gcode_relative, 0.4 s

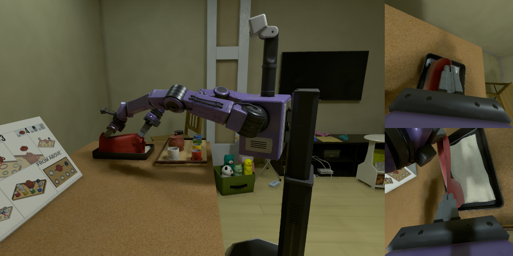R 644 201 126, 39 49 -78, 36 -86 -37, 2. L 817 274 122, 73 3 -69, 36 -87 34, 2. Base. Camera -122 1046 410, 46 -86 -22, -88 -47 -1

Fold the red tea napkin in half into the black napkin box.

T1 G91 G1 X9.5 Y-23.1 Z-24.9 A-1.3 B0.9 C0.2 S2.7
T2 G91 G1 X9.5 Y-23.5 Z-22.5 A-0.4 B-2.4 C0.8 S2.4
